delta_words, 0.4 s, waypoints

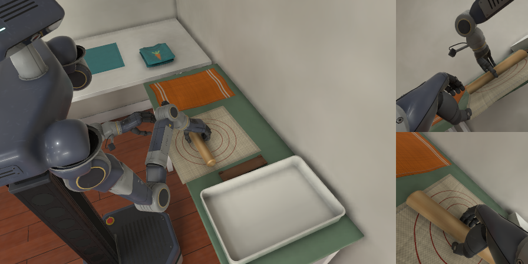R -56 860 787, 1 100 0, 89 -1 46, 53, tips 15 13 124, 21 81 125, 4 81 125, -13 81 122, -27 83 109. L -250 834 831, 69 67 27, -62 74 -26, 46, tips 15 -17 124, 21 -77 126, 4 -77 125, -12 -78 122, -27 -80 109. Base. Camera 1681, -4 72 69, 100 6 0

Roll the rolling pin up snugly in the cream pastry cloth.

R left 10 up 37 near 16 tipaway 2 cw 5 tipright 5t500500500i500500500m500500500r500501500l500500500 L right 0 open 1t500500500i500500500m500500500r500500500l500500500 B500500500
